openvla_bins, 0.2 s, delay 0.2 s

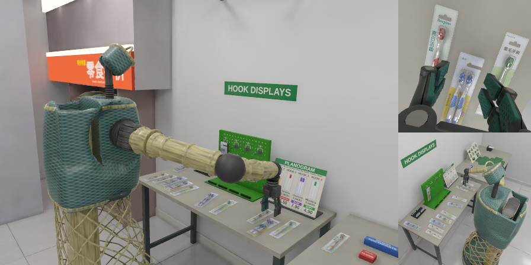R 385 415 1567, 1 97 24, 67 17 -72, 65. Base. Camera 798, 2 -98 -21

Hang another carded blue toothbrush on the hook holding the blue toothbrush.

128 128 128 128 128 128 147 128 128 128
